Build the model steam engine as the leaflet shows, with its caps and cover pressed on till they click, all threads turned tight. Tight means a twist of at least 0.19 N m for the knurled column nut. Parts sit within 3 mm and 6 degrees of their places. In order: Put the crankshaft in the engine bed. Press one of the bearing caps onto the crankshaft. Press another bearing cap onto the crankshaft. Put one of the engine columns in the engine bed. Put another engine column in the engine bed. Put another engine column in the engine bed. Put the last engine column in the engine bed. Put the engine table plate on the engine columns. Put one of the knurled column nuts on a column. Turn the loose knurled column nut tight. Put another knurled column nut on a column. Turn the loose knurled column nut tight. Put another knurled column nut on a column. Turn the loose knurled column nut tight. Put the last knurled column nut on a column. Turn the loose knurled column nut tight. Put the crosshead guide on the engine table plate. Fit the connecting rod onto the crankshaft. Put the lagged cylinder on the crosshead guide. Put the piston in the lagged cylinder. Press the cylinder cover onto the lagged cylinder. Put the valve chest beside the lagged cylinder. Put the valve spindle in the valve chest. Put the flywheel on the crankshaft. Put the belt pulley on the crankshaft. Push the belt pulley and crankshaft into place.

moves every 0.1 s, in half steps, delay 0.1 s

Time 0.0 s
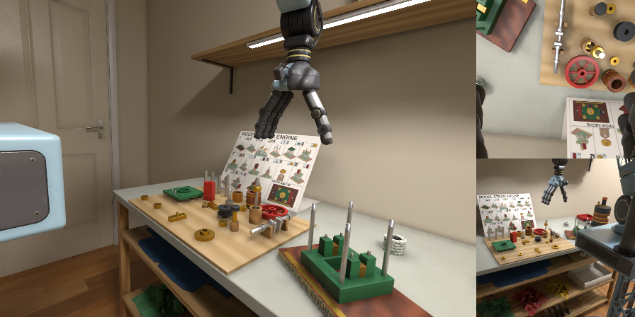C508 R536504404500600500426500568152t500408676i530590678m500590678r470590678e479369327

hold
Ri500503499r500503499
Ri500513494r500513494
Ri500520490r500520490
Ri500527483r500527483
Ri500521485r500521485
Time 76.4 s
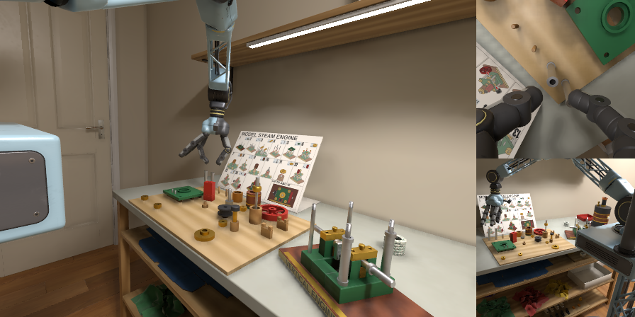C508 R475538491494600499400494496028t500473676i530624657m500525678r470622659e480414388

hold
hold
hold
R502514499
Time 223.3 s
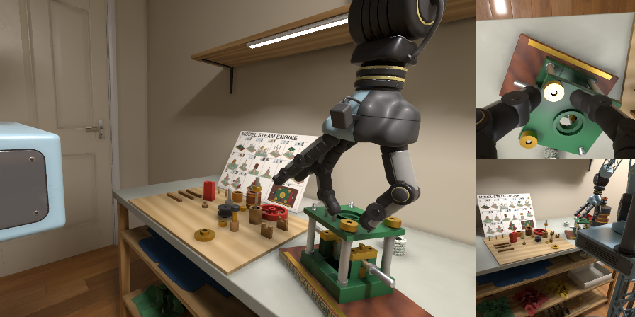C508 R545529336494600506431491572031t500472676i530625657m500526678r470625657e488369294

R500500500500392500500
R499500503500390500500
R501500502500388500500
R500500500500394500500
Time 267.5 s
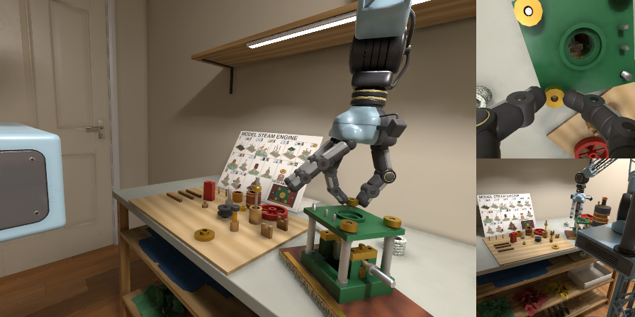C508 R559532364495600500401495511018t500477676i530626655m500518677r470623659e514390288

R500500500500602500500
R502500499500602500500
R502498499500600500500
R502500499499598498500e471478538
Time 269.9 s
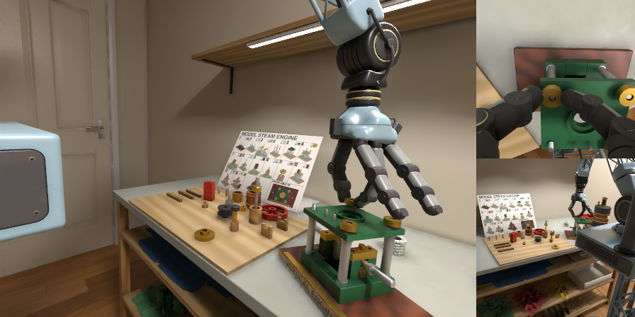C508 R560532363501600496516496401019t500474677i530626655m500516677r470623659e483378346

R499500504498602501500t500512498
R501502504500602500500
R501502504500604500500
R501502502500600500500t500503497
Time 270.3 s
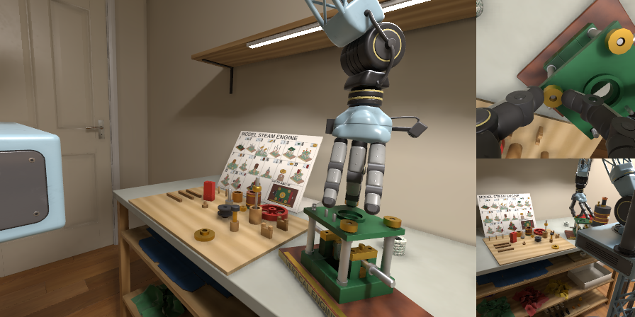C508 R560532363498600497443496418018t500476677i530626655m500517677r470623659e480381354

R501502502498588501500t500504496
R501502502500564500500t500505494
R503502503500532500500t500508494
Rt500510495
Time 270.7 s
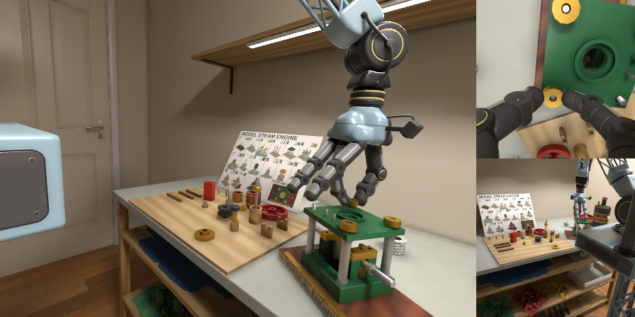C508 R559532363496600498405496468019t500475675i530626655m500517677r470623659e477384362

Rt500513497
hold
R503498501t500501501m500489496r500502498
Rt500499499m500498499r500501500
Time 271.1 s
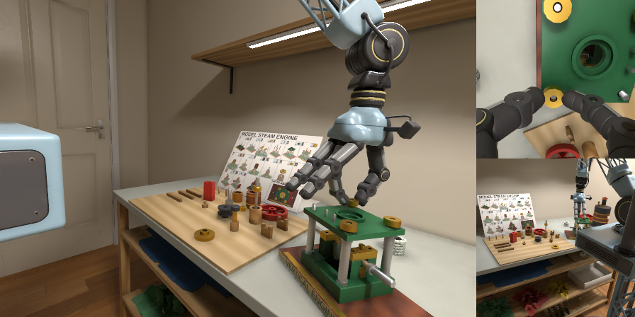C508 R559532363496600499404496473018t500476675i530626655m500517677r470623659e477385362

R502498499500484500500t500499499m500499500
R503498501500454500500t500499499m500500499
R502498499500426500500m500500499r500499501
R500498500500408500500t500498499r500501500
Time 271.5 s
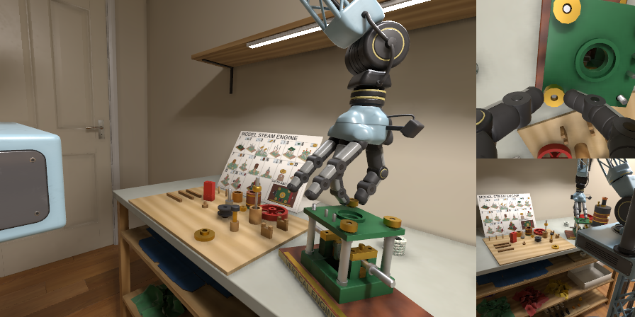C508 R560532364496600498409496459022t500475674i530626655m500520678r470622659e477384361

R500500500500400500500t500499500
R500500500500398500500
R498500501500398500500t500501500
R500500500500398500500t500502500e517484452
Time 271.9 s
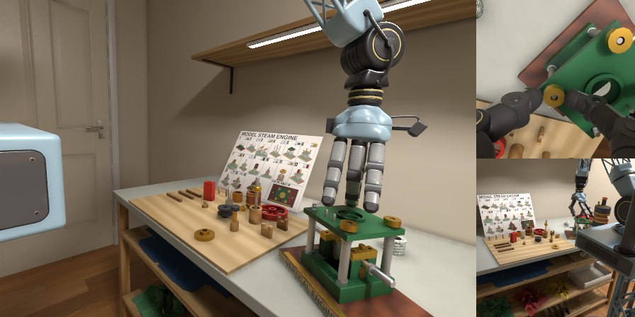C508 R560532363498600496459495409024t500473674i530626655m500520677r470622659e480381353

R500500500500398500500t500503500r500501499
R502500499500400500500
R500498500501400502500
R498500501501398502500
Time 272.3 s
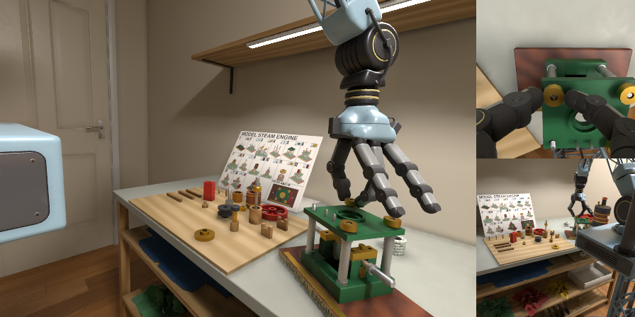C508 R560532363502600495533495406022t500475674i530626655m500520677r470621660e483377344

R500500500502400499500t500502499m500499500
R500500500502402499500
R497500499500404500500
R500500500500404500500t500501500
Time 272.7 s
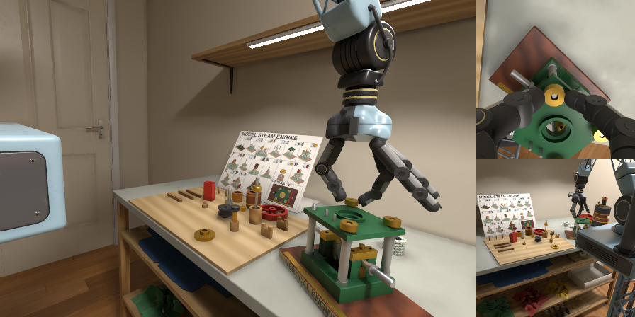C508 R560531364504600498589495454021t500476674i530626655m500520677r470620661e486375334

R500500500501402502500
R500500500501402502500m500498500
R499500498500402500500e529502443
R500500500500402500500
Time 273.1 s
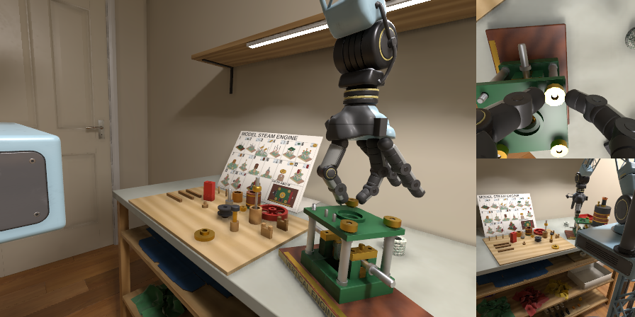C508 R560531364504600501597496525021t500476674i530626655m500520677r470620661e491375325

R499500498501404502500m500498499
R500502500501404502500
R500500500503402501500m500497499
R500500500502402499500
